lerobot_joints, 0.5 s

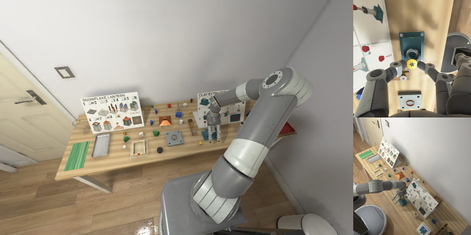R joints 56 49 38 110 -63 46 -171, 514 -235 882, -1 -5 -100, -99 11 1, 25, tips 0 -26 176, 30 110 168, 0 23 178, -30 110 168. Torso joints 833. Camera 15 140 1698, 62 -14 -77, -22 -98 0
{"j1.pos": 56.4, "j2.pos": 48.6, "j3.pos": 37.5, "j4.pos": 110.2, "j5.pos": -63.5, "j6.pos": 45.6, "j7.pos": -171.2, "grip.pos": 17, "thumb_x.pos": 0.0, "thumb_y.pos": -25.8, "thumb_z.pos": 175.9, "index_x.pos": 30.3, "index_y.pos": 110.0, "index_z.pos": 167.6, "middle_x.pos": 0.0, "middle_y.pos": 22.8, "middle_z.pos": 178.3, "ring_x.pos": -30.3, "ring_y.pos": 110.0, "ring_z.pos": 167.6, "t1.pos": 833.2}

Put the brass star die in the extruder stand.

{"j1.pos": 57.2, "j2.pos": 49.2, "j3.pos": 37.1, "j4.pos": 109.4, "j5.pos": -63.6, "j6.pos": 45.6, "j7.pos": -172.5, "grip.pos": 7, "thumb_x.pos": 0.0, "thumb_y.pos": -23.1, "thumb_z.pos": 175.3, "index_x.pos": 30.3, "index_y.pos": 110.1, "index_z.pos": 167.5, "middle_x.pos": 0.0, "middle_y.pos": 17.1, "middle_z.pos": 176.3, "ring_x.pos": -30.3, "ring_y.pos": 110.1, "ring_z.pos": 167.5, "t1.pos": 833.8}
